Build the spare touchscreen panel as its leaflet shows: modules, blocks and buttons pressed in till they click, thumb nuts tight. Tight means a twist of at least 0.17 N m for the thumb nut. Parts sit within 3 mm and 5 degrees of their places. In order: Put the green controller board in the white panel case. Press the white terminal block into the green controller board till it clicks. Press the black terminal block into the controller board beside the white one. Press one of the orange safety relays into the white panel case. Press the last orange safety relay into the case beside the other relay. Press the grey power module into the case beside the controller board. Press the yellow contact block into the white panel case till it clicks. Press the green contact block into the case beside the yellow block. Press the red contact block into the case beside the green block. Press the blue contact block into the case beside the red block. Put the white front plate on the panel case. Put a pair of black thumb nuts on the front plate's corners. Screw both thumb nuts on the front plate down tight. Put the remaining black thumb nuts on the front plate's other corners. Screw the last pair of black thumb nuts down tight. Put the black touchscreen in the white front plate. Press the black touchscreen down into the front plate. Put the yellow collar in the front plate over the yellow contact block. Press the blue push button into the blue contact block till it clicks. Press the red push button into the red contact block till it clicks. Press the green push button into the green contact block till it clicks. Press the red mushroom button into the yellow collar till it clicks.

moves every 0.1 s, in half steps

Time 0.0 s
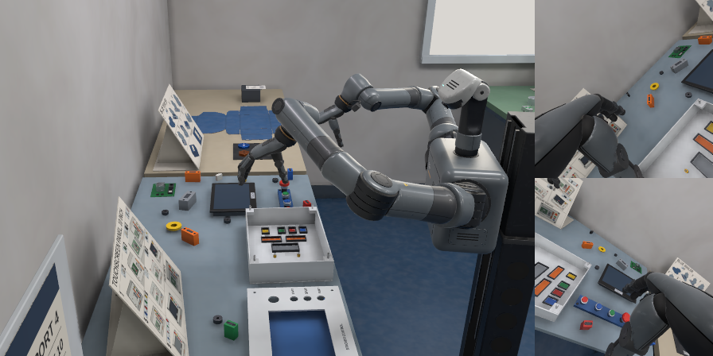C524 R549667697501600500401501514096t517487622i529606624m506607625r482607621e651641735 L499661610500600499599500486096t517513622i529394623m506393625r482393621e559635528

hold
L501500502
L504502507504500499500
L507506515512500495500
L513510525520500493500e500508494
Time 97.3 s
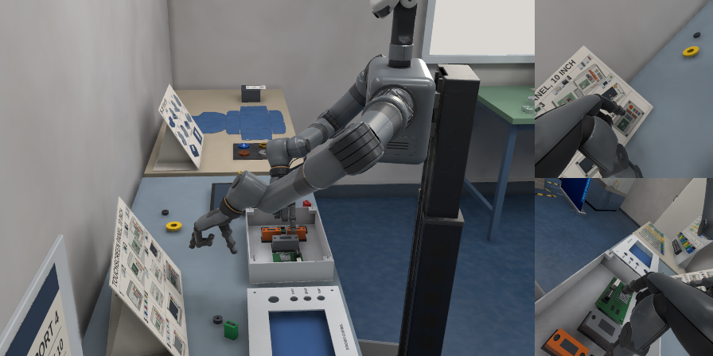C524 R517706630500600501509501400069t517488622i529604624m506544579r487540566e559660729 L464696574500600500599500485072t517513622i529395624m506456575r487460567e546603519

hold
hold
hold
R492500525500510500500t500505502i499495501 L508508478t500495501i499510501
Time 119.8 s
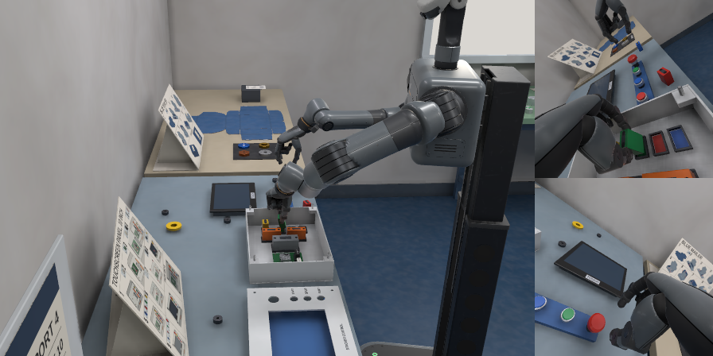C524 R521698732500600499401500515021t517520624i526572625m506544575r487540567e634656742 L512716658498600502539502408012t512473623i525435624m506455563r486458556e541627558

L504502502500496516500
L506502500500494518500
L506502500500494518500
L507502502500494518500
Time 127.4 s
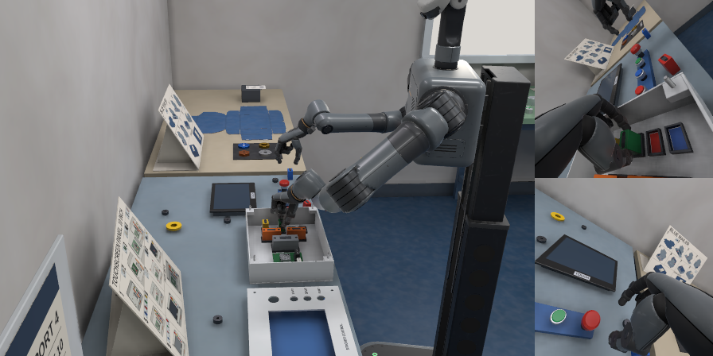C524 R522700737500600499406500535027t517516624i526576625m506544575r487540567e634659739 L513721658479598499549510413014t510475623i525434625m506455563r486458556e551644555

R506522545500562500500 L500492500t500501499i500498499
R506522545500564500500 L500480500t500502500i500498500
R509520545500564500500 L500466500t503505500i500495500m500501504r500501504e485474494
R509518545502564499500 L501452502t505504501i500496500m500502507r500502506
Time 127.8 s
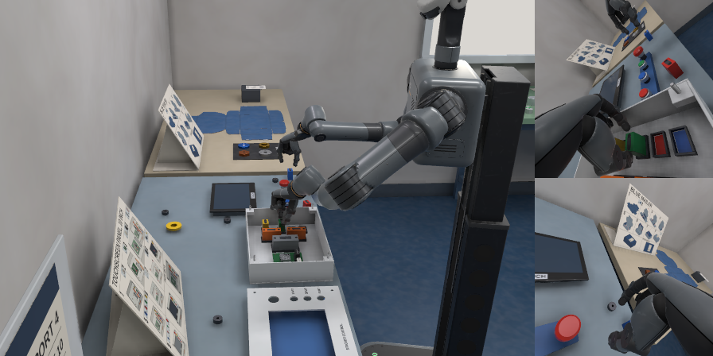C524 R523704747499600499433501575028t517516624i526577625m506544575r487540567e630666731 L513716658479598499549510413018t510477623i526431625m506455564r487458557e549641554

R507520546502562499500e462516477 L509428516499498496500t505503501m500501508r500503507
R504520546500562500500e456512479 L520412536501494492500t504502500i500497500m500500506r500501506
R507520546500564500500e452512477 L538436564501490489500t502505500i500495500m500499505r500500504
R507520546502564499500 L555468590500486487500m500500503r500499503
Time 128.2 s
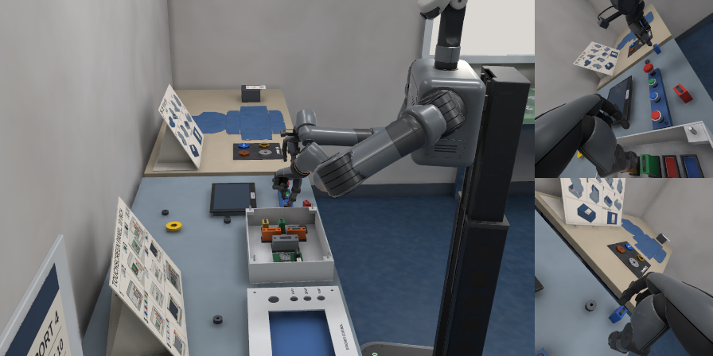C524 R525709757499600499476501597028t517515624i526577625m506544575r487540567e621670725 L518701666484599500553508416024t516481623i526426625m506456573r487460565e544635558

R507520546500562497500 L559488602500484484500m500500502
R506520545499560498500 L559500602501486483500r500500501e498528601
R505514535500550500500 L557522593503486485500t501500500e510530596
R504510523502536499500 L550544581503486487500e522538586
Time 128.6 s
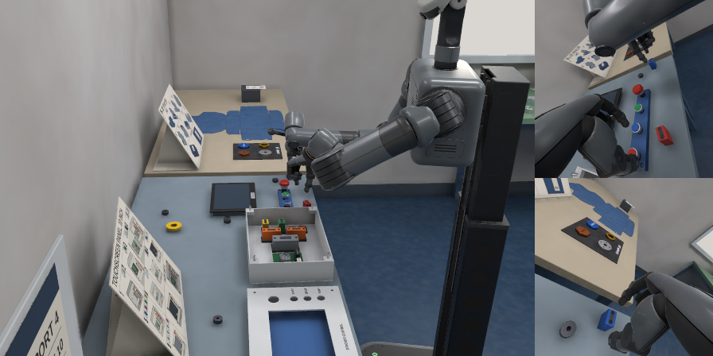C524 R526713766500600499520501598028t517515624i526577625m506544575r487540567e610670721 L531702688497600499563501422029t516485623i526423625m506456575r487460567e543641579

R502504512502518499500 L532554551502492493500e525536558
L514552520e521528525
L503532503e511514507
R502498499500500500500 L502512499
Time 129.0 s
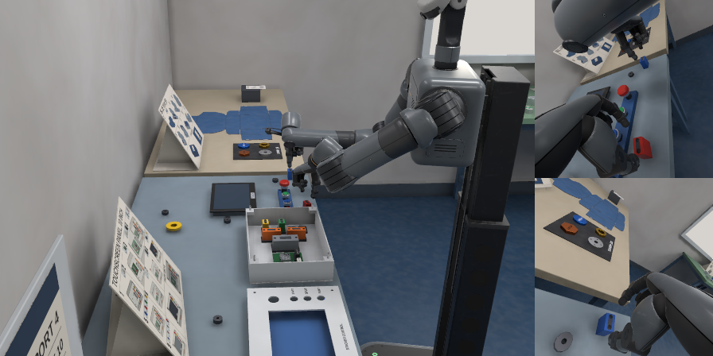C524 R527714768500600499527501596028t517515624i526577625m506544575r487540567e607669721 L536712695500600499566499425028t517484623i526423625m506456575r487460567e547647588

R500500500
hold
R500502500 L500502500
R500514500 L499514498
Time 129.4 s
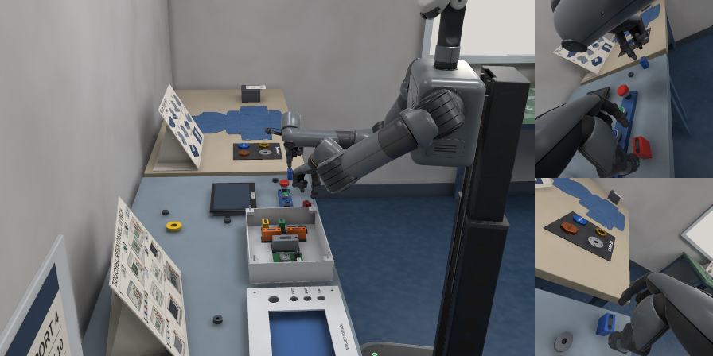C524 R527714768500600499528501596028t517515624i526577625m506544575r487540567e607669721 L536712695500600500566500425028t517484623i526423625m506456575r487460567e548647588

R500528500 L499528498500502500500
R500534500 L499534498
R500534500501502502500t500504500i500496500 L499534498500502500500t500497500i500502500
R500526500t500510500i499491500 L502526499t500492500i499507500
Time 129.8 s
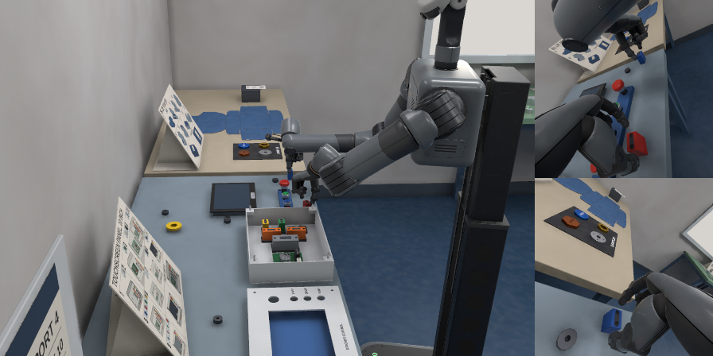C524 R527721768500600500528501596027t517516624i526576625m506544575r487540567e607670720 L535719695500600499565500424028t517484623i526424625m506456575r487460567e550649588

R500518500t500505499i499495499 L502518499500502500500t500489500i499511500
R500510500t501518497i498484496m500500498r500500498 Lt500492499i499508499m500500499r500500499
Rt500502500i500495500m500500501r500500501 L500502500t500501500i500500501m500500501r500500501
Rt500499500i500499500m500500501r500500501 Lt500494499i499508498m500500499r500500499
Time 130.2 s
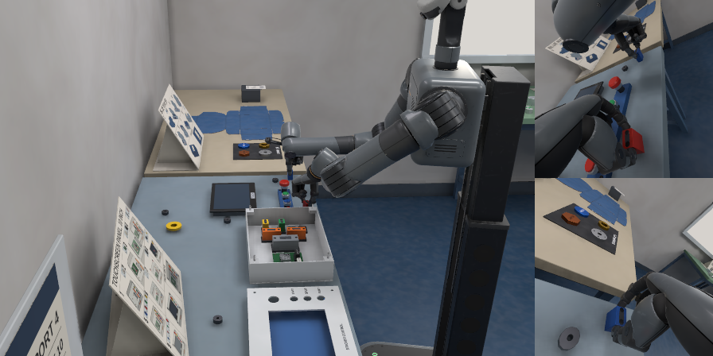C524 R527723768499600500528500596014t516525623i525567624m506544574r487540566e606670719 L535721695500600499564499423016t517476623i525432625m506456574r487460566e550650589

Rt502514496i499485495m500500499r500500499 Lt502478494i498522492m500500497r500500498
Rt504529490i498472488m500500497r500500497 Lt504464486i497535483r500500497
R500498500t504534487i497469485 Lt505464486m500500497r500500497
R502492499t505534487i497468485m500500497r500500497 L500492500t506466487i497532485m500500497r500500497
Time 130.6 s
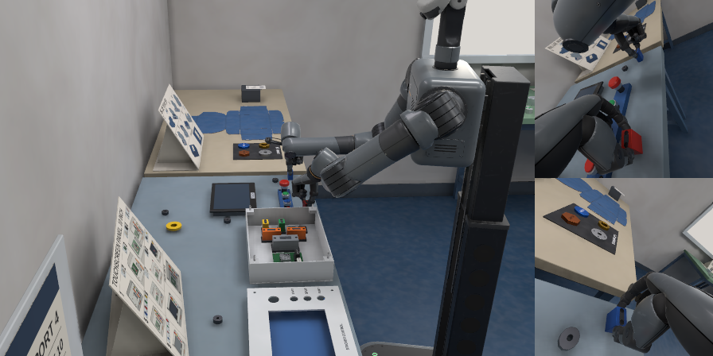C524 R527723768499600500528500596011t515526622i525565624m506544573r487540564e607670719 L535722695500600499564499423011t513473622i525435624m506456571r487460564e550650589

R502484499t507532488i498469486m500500497r500500497 L500484500t508469489i497530487m500500497r500500497
R500476500t508529490i498472488m500500497r500500497 L499476498t509473491i498526489m500500497r500500497
R500472500t509526492i498475490m500500497r500500497 L499472498t509477493i498522491m500500497r500500497
R500480500t508522494i498479492m500500497r500500497 L500480500t509482495i499518494m500500497
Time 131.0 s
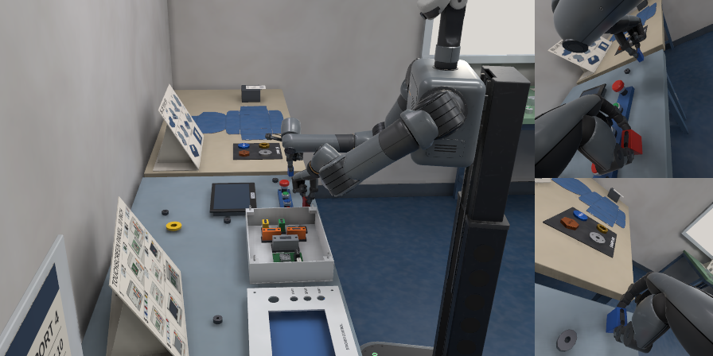C524 R527719768499600500528501596011t513527623i525565624m506544569r487540561e607670720 L535717695500600500564500423012t513474623i525435624m506456568r487460560e549649588

Rt507519495i498482494m500500497 Lt508485496i499515495m500500497r500499497
Rt506516496i499484495m500500497r500501498 Lt506487497i499513496m500500497
Rt505515497i499486496m500500497 Lt503488497i499512496m500499498
Rt504513497i499487496r500501499 L502496499t502489498i499511497r500499499
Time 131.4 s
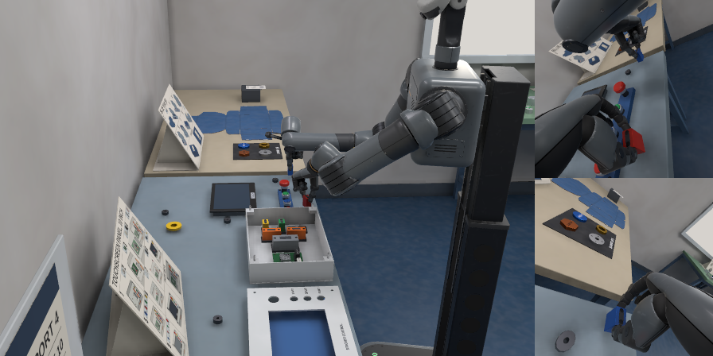C524 R527718768499600500528500596013t517526623i525566625m506544565r487541558e607670720 L535716695500600499564500423014t518475623i525434625m506456564r487459557e549649588

Rt503513497i499488496m500501498r500501499 L502476499t501487497i499512496e489486496
Rt503512497r500501499 L499450498500502500500t502484496i499515495r500499499e481474493
Rt502513497r500501499 L496422493500506500500t502483496i499516495e473462483
Rt503515496i499485495 L493406480500510500500t503481495i499518494e467450467
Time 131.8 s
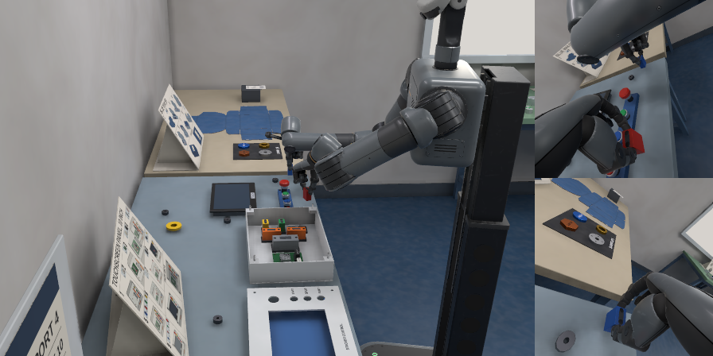C524 R527718768499600500528500596013t517526623i525566624m506545563r487542557e607670720 L535705694500600500562500422014t517475623i525434624m506455564r486458556e545643585

Rt503517496i499483495 L480422449499516498500
Rt503517495i499483494 L467450420499518498500
L459476404500518497500t503482495
L457496395500518497500e500458401
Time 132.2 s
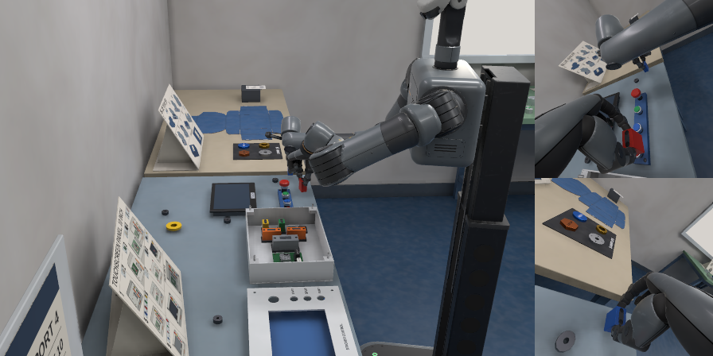C524 R527718768499600500528501596013t517526623i525566624m506545563r486542556e607670720 L529693679500600500552500415013t516474623i525434625m506455564r486457556e541634568

L459516398499516498500t503483496i498517495e508460410
Rt503518495 L463536409499516498500
L474570438499516498500
L486592468499514498500t504484496i499515495
